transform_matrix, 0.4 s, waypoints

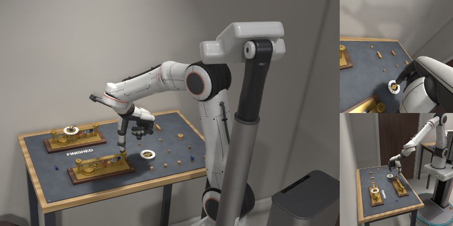R 611 -78 112, 1 0 -100, 29 -96 0, 57, tips 22 11 177, 22 118 178, 9 62 105, -14 57 94, -30 56 85. Base. Camera -537 833 1067, 63 -60 -49, -66 -75 8
matrix: 0.956 0.292 0.009 0.611 0.292 -0.956 0.004 -0.078 0.009 -0.001 -1.000 0.112; gripper: 0.057; thumb: 0.022 0.011 0.177; index: 0.022 0.118 0.178; middle: 0.009 0.062 0.105; ring: -0.014 0.057 0.094; little: -0.030 0.056 0.085
base: 0.000 0.000 0.000

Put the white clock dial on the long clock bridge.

matrix: 0.835 0.551 0.007 0.611 0.551 -0.835 0.005 -0.123 0.008 0.000 -1.000 0.090; gripper: 0.040; thumb: 0.022 0.021 0.176; index: 0.022 0.107 0.177; middle: 0.009 0.062 0.104; ring: -0.014 0.058 0.093; little: -0.030 0.056 0.084
